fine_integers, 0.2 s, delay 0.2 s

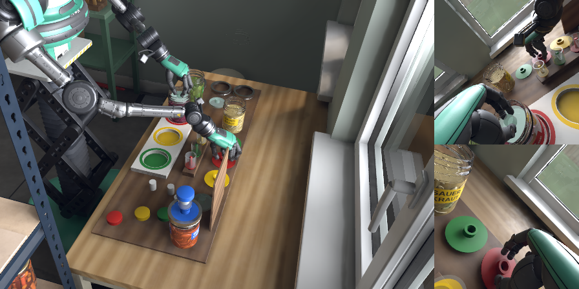R 639 -75 32, 5 2 -100, 96 26 6, 35, tips 15 22 124, 24 72 125, 6 72 125, -10 40 66, -22 39 60. L 416 97 136, 7 0 -100, -100 0 -7, 14, tips 15 -33 124, 24 -62 125, 6 -63 125, -10 -43 56, -22 -42 51. Base. Camera 806 -1079 963, -14 74 -65, 97 25 7
63948,-7479,3227,18930,24665,725,3475,1514,2209,12439,2365,7211,12543,600,7158,12530,-1001,4019,6611,-2159,3925,5976,41645,9731,13592,-21816,21872,-784,1399,1549,-3329,12362,2383,-6187,12492,568,-6269,12459,-1022,-4268,5619,-2188,-4171,5111,0,0,0

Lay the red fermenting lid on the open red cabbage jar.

63956,-7517,3225,18935,24657,728,3501,1522,2188,12442,2387,7251,12565,600,7176,12536,-1007,4028,6543,-2153,3928,6012,41566,9733,13203,-21816,21866,-813,33,1649,-4822,11870,2211,-5548,12302,546,-5403,12091,-1056,-4217,5589,-2149,-4173,5108,-4,-2,1
